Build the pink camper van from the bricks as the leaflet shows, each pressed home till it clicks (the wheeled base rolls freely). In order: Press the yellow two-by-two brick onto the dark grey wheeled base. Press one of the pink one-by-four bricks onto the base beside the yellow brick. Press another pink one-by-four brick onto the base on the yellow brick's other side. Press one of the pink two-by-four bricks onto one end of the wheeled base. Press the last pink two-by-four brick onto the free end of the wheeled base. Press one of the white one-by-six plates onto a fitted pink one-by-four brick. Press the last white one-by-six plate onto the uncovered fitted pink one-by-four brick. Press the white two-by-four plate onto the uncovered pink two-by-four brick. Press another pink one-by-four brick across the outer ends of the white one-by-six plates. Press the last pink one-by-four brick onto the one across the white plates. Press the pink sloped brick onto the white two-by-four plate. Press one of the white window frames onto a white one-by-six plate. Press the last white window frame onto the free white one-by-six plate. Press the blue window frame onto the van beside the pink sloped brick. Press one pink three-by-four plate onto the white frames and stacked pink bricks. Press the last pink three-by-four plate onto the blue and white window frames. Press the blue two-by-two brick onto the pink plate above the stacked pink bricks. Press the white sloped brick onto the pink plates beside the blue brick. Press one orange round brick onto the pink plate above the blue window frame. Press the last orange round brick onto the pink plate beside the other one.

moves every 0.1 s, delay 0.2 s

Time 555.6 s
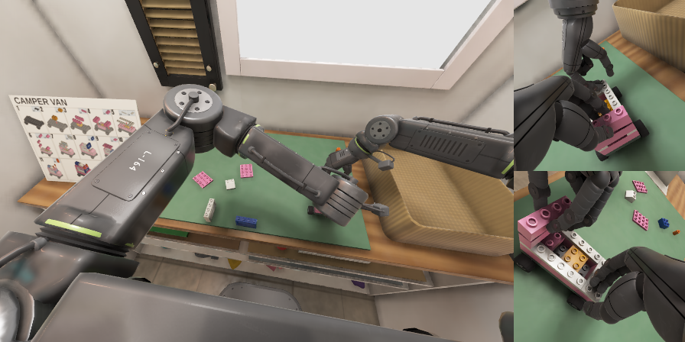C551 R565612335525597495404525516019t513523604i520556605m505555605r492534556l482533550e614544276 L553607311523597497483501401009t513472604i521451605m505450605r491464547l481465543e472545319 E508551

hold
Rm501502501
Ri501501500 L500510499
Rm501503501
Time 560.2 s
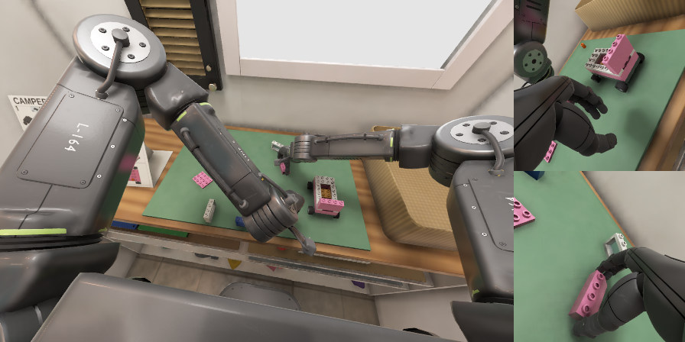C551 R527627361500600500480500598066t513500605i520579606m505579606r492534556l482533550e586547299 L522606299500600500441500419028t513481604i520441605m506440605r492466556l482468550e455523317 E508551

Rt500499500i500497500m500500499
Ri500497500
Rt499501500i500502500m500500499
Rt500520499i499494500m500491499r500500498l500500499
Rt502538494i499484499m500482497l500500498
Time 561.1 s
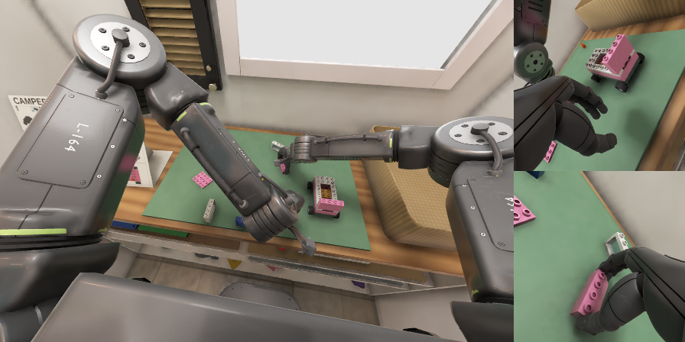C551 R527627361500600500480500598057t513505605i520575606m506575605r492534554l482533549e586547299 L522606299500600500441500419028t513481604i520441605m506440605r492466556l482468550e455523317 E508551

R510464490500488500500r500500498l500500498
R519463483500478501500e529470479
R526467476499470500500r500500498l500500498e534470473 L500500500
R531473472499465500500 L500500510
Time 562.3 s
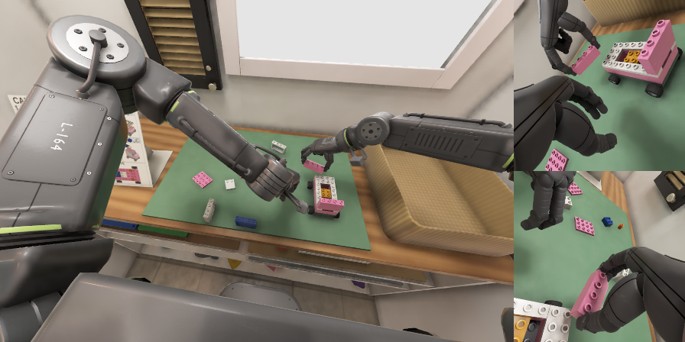C551 R549605342500600501412500548057t513505605i519575606m505575605r492534548l482534544e613540276 L522608321500600500441500419028t513481604i520441605m506440605r492466556l482468550e446524318 E508551

R513514488499484500500 L499503566e502510503
R507511493 L500503566e502519506
L499503566e505523507
L499503566e510524507
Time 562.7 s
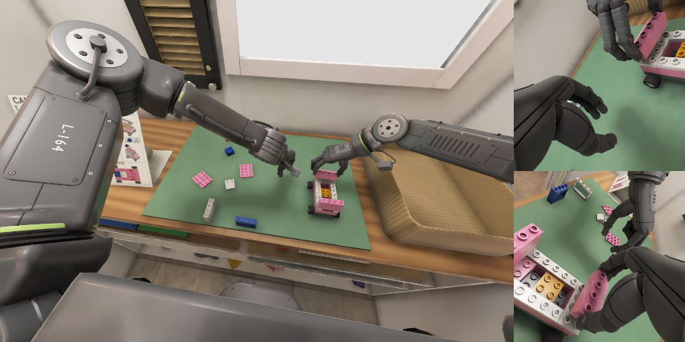C551 R556607336500600500402500520057t513505605i519575606m505575605r492535547l482535543e616546272 L523609343500600500441500419028t513481604i520441605m506440605r492466556l482468550e444525318 E508551

L500503564e514528507
L500502559e514533507
L501502552e514537506
L499502543e512536504
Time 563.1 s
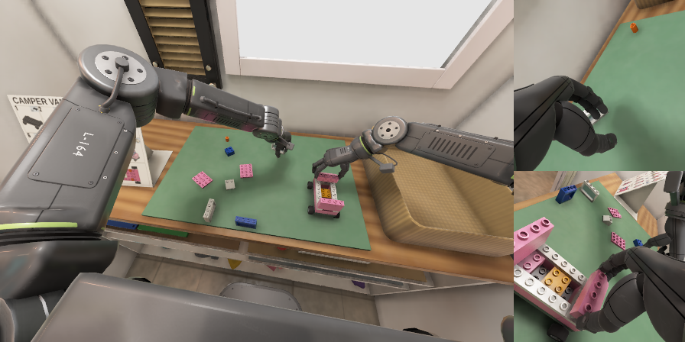C551 R558609335500600500401500517057t513505605i519575606m505575605r492535547l482535543e616547272 L523610366500600500441500419028t513481604i520441605m506440605r492466556l482468550e447533320 E508551

L499503533
L499502519
hold
hold
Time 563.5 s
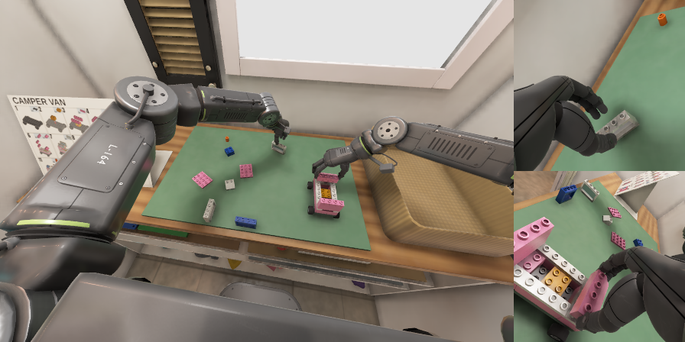C551 R557609335500600500401500517057t513505605i519575606m505575605r492535547l482535543e616547271 L523611383500600500441500419028t513481604i520441605m506440605r492466556l482468550e451544322 E508551

hold
hold
R499502499501499500500
R499504500502499499500
R499505500
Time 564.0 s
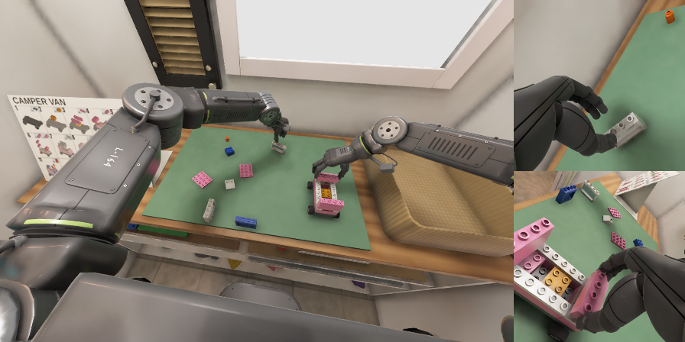C551 R558609335500600500401500517057t513505605i519575606m505575605r492535547l482535543e616547272 L523611385500600500441500419028t513481604i520441605m506440605r492466556l482468550e452546322 E508551

R499504499
R499504499
R499504499
Rt502547485i499474497r499501499
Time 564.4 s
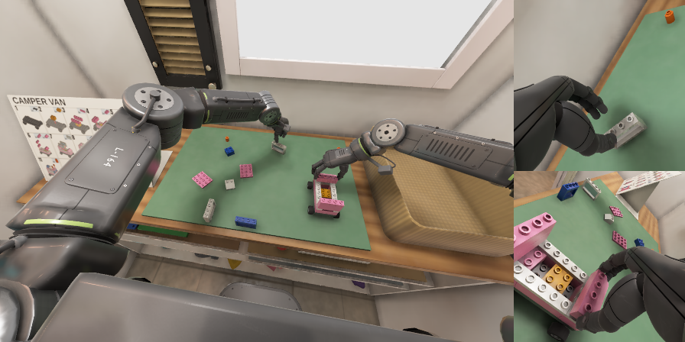C551 R557611335500600501401500516057t513505605i519575606m505575605r492535547l482535543e616547272 L523611385500600500441500419028t513481604i520441605m506440605r492466556l482468550e452546322 E508551

hold
hold
hold
R499506499
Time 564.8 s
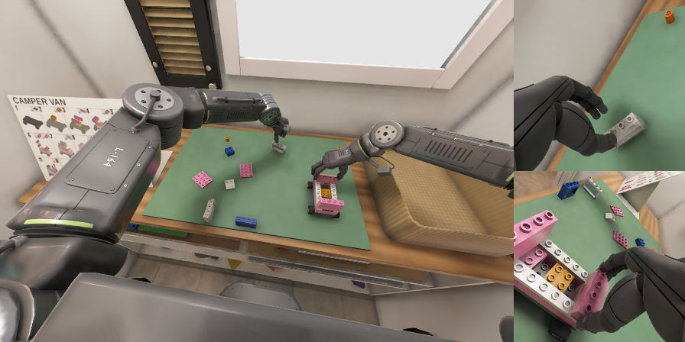C551 R558611336500600501401500516057t512505605i519575606m505575605r491536547l482535543e616548272 L523611385500600500441500419028t513481604i520441605m506440605r492466556l482468550e452546322 E508551

R499510499
R499513499
R500516499
R500515499t505548485i499476497
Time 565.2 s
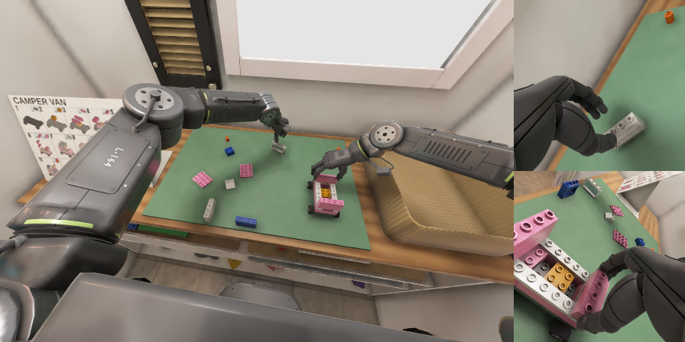C551 R558612336500600502401500516057t512505605i519574606m505574604r491536547l482535543e616548272 L523611385500600500441500419028t513481604i520441605m506440605r492466556l482468550e452546322 E508551

hold
hold
hold
R500509499t503538492i499482498m500482497 L501508502
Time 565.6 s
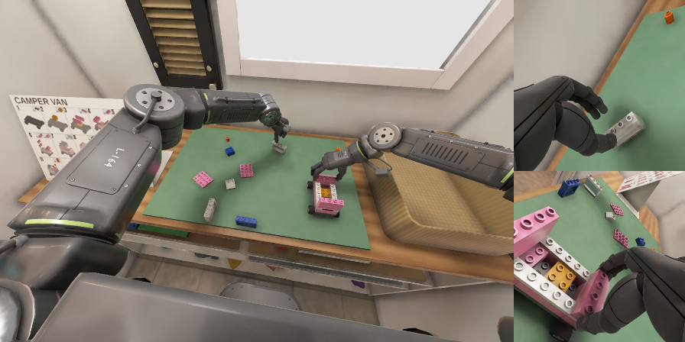C551 R558613337500600502401500517057t512504604i519574605m505574604r491536547l482535543e617549273 L523611386500600501441501419028t513481604i520441605m506440605r492466556l482468550e453546323 E508551

R500505499t501514500i500494500m500494500 L502516502499499500500
R500502499t500499500i500501500m500501500 L502521501
R501499499t500499500i500501500m500501500 L501520501t500498500i500503500m500502500
Rt500499499i500502500m500501500 L500515499t500496500i500505500m500504500
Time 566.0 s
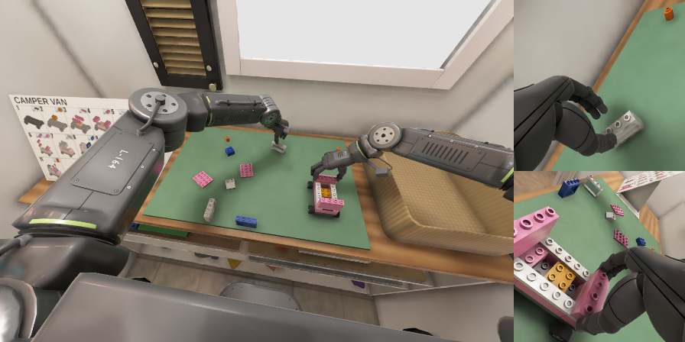C551 R558613336500600502401500516059t512503604i520574605m505574604r491536547l482535543e616549273 L524615386500600500442500419028t513481604i520441605m506440605r492466556l482468550e453548323 E508551

R500494498t500498499i500502500m500501500 L499510498t500496500
R500483500500501500500t500495499i500505500m500505500r500499501l500500501 Lt500496500i500505500m500504500
R502469505500502500500t500501501i500498500m500500501r501498509l501498507e499488501 Lt500496500i500505500m500504500
R509458516500504500500t500503501i500489500e497483503 Li500505500m500504500
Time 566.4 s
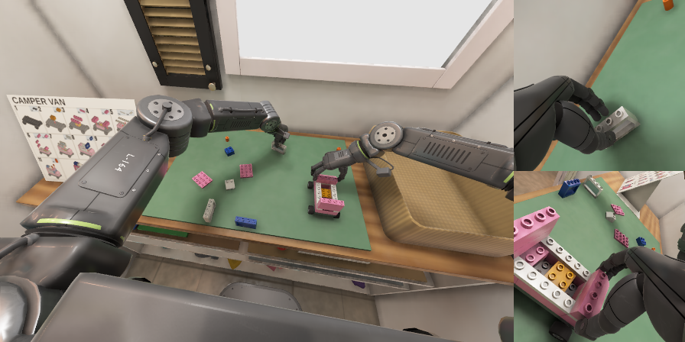C551 R558612335501600501401500516064t512501604i520577605m505577604r491536547l482535543e616549272 L524620385500600499442500418020t513477604i520445605m506444605r492466556l482468550e454551322 E508551

R515452527500507500500t500503501i500488500m500499501e493480508 L499499498t500497500i500505500m500504500
R519455533499509500500i500488500 L500493495500502500500t500501500i500501500m500504500
R519460534499509500500t500502500i500499500m500499500 L502485490501505500500m500504500
R517468530500508500500t501509500i500499500m500495500r499500499l500500499 L507477481501510500500t500498500i500502499m499500500
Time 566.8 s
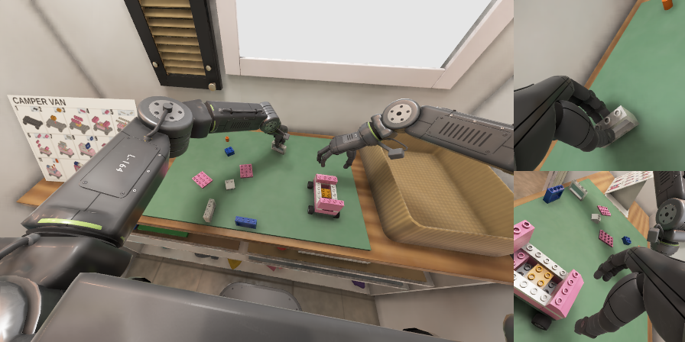C551 R561598342500600501402500522058t512502604i520568605m505577605r492534555l482533550e616544272 L524620385500600500442500419014t513475605i520450606m506448605r492466556l482468550e454552322 E508551

R513476524500507500500t500502500i500498500m500498500r499500500l500500501 L511471470500515500500t501490498i499506499m499501499r500500499e488480500
R508485514t500505500i500495500m500494500l500500501 L516469459500520500500t501483495i499508497m499504497r500500497l500500498e488480500
Rt500508500i500495500m500490500l500500501 L519468451500525500500t502481493i498510496m500508496e487481499
Rt500511500i500495500m500488500 L521470446499528500500t502482494l501500498e490486499
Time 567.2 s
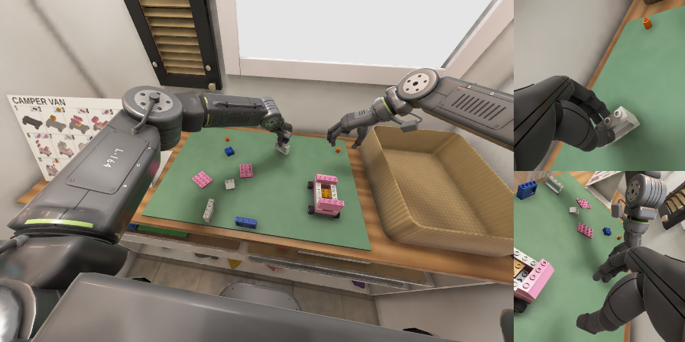C551 R567588352500600500405500531051t513506605i520565605m505575605r491534555l482533550e612540276 L527612378500600500432500427012t513475605i520450606m505449605r492466555l482468550e451547322 E508551

Rt500504500i500499500m500494500 L522472443499529500500i498511496r500500498l501500498
Rt500507499i500494499m500497499r500500499l500500499 L523475442499530500500r500500498
Rt500501500i500499500m500498500r501500500 L524476441499531500500r500500498l500500498
Rt500504500m500496500 L524478440499532500500
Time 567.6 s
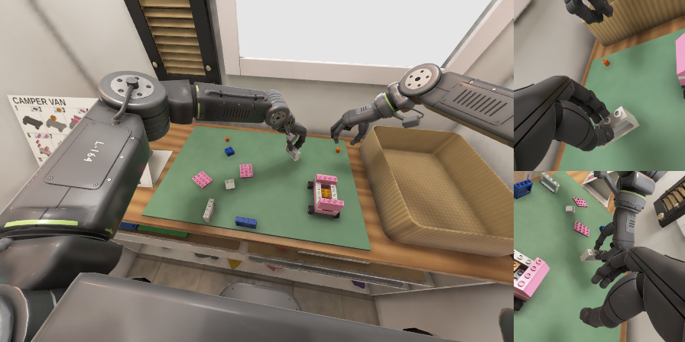C551 R568587353500600500405500532035t513515605i520560605m505564605r491534556l482533550e612539277 L534603361500600500413500451011t512474604i520451605m506450604r492466552l483468547e447541321 E508551

Rt500505500i500499500m500496500r500500499 L524481439499532499500r500500498l500500498e508501500
Rt500501500i500501500m500499500r499500500 L524485439499532499500
Rt500501500m500499500 L524491441500530500500
Rt500499500r500500501l500500501 L520504451500525500500r499499498l500499499
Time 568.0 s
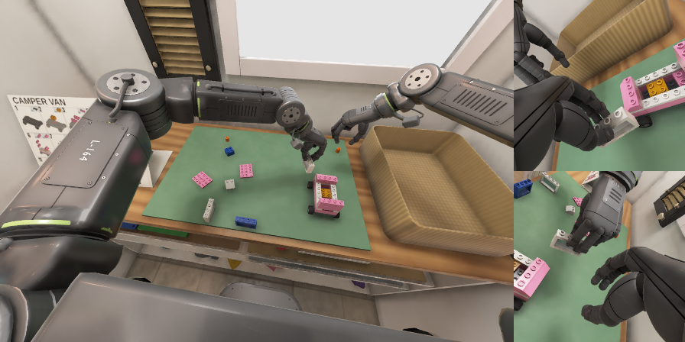C551 R568587353500600500405500532027t513520604i520558605m505560605r492534555l482533550e612539277 L543596341500600500401500486011t512474604i520451605m506450604r492466550l483468545e448539321 E508551

L514516464499519500500
L507523479499511499500
L502523490
L500516496e502507500
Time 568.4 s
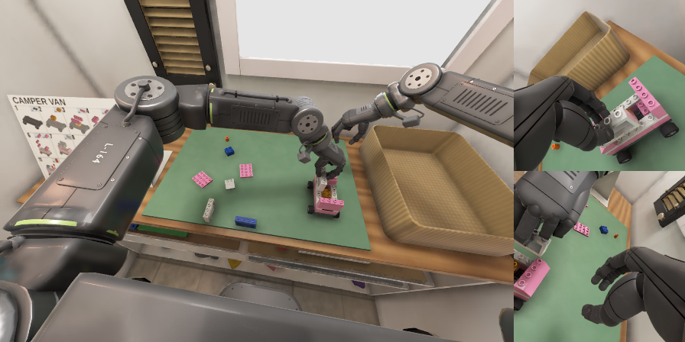C551 R568587353500600500405500532028t513519604i520559605m505560605r492534556l482533550e611539277 L549597326500600500401500514011t512474604i520451605m506450604r491466548l482467544e453542322 E508551

Le503502500
hold
hold
hold
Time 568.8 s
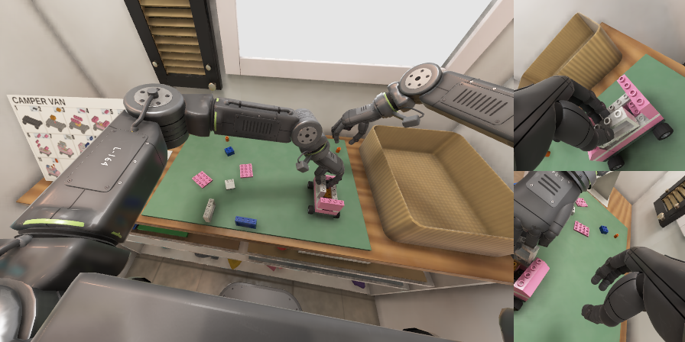C551 R568587353500600500405500532028t513519604i520559605m505559605r492534556l482533550e612539277 L550603324500600500401500517011t512474604i520451605m506450604r491466548l482467544e454546322 E508551

hold
L498500494498497500500
L497500490497495499500
R499499499 L497501490497495499500
L498502494
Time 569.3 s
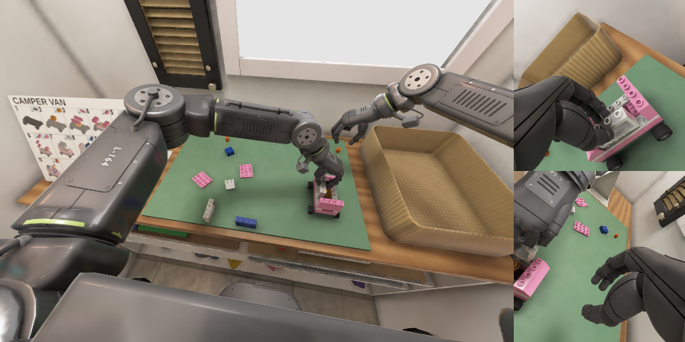C551 R568587353500600500405500532028t513519604i520559605m505559605r492534556l482533550e612539277 L550603323500600499401501515011t512474604i520451605m506450604r491466548l482467544e454546322 E508551

L498503497
L499504498
L499504498
L499504498
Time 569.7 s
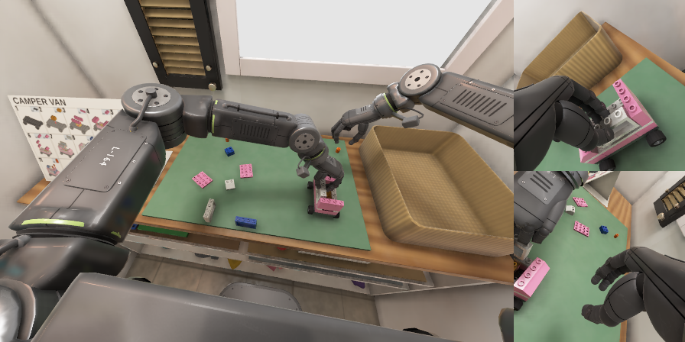C551 R568587353500600500405500532028t513519604i520559605m505559605r492534556l482533550e612539277 L549604321501600497401502512011t512474604i520451605m506450604r491466548l482467544e453545322 E508551

L498502499
hold
hold
hold
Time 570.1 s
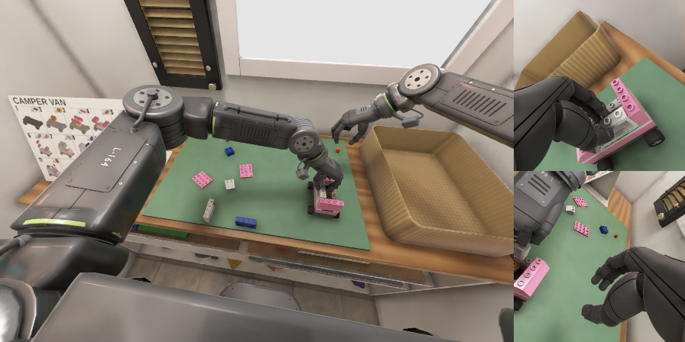C551 R568587353500600500405500532028t513519604i520559605m505559605r492534556l482533550e612539277 L549605321501600497401502512011t512474604i520451605m506450604r491466548l482467544e453546322 E508551

hold
hold
Lt503485495i499509497m499506498r500499499
L499499499t501493498i499504499m500502499
Lt500501500i500499500m500499500r500501500
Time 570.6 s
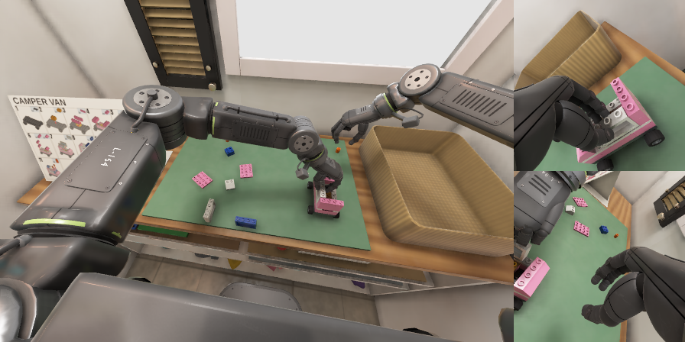C551 R568587353500600500405500532028t513519604i520559605m505559605r492534556l482533550e612539277 L549605321501600497401502512011t512474604i520451605m506450604r491466548l482467544e453546322 E508551

Lr500501500
L499499499t500502500i500498500m500498500
L499498499t500502500i500498500m500498500
L499495499t500504500i500495500m500496500r500500501
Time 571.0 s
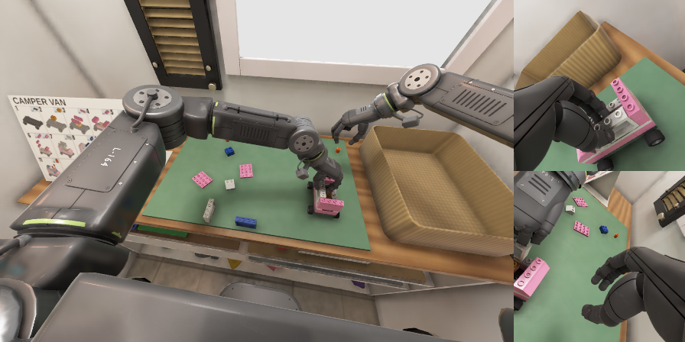C551 R568587353500600500405500532028t513519604i520559605m505559605r492534556l482533550e611539277 L549605321501600497401502512014t512476604i520450606m506448605r492466548l482467544e453546322 E508551

L499491499i500494500m500496500l500501502
L499489499t500502500m500496501r500499504l500501504
L497488499r500500504l500500503
L489491500500503501500l500500502
